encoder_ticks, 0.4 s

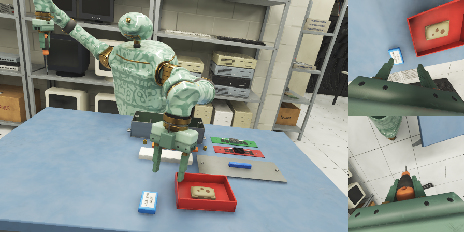R joints 162 61 -113 102 -115 144 -142, 430 -343 275, 1 0 -100, 80 60 1, 31. L joints 113 64 -84 49 120 -115 34, 564 626 99, 14 6 -99, -21 98 3, 63. Torso joints 204. Base. Camera 989 946 463, -74 -56 -36, -64 76 12
3889,2737,762,3208,738,3689,431,31,3328,2778,1097,2608,3417,741,2439,63,204,0,0,2048

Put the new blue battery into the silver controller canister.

3890,2737,762,3208,739,3690,431,0,3322,2739,1083,2601,3377,793,2629,63,204,0,0,2048
